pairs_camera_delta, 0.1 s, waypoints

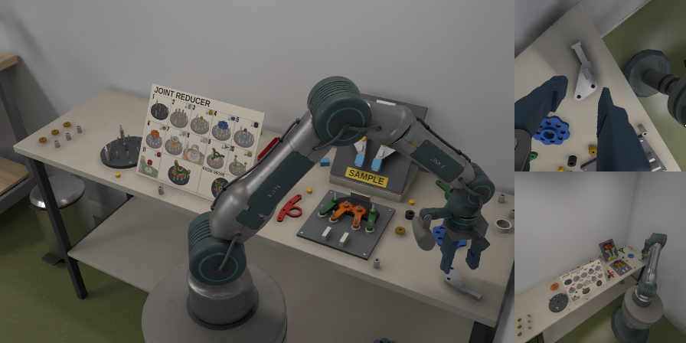R 465 230 1342, -1 81 58, -99 8 -12, 52. Base. Camera 1911, -5 -81 -59

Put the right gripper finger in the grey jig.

position x=+1 y=+12 z=+11 | base forward=+0 left=+1 turn_left=+0.0
